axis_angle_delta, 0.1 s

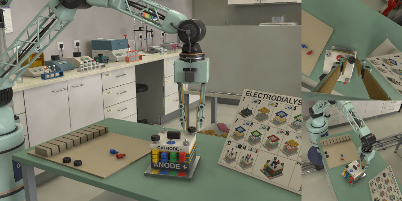R 953 -198 998, 0 0 -100, 100 -7 0, 35. Base. Camera 1005 -1465 1397, -15 96 -23, 99 15 -3

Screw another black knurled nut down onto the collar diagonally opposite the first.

position: 0.0 0.0 0.0; rotation: -0.01 -0.02 1.00 20.5; gripper: 3.5
base: 0.0 0.0 0.0
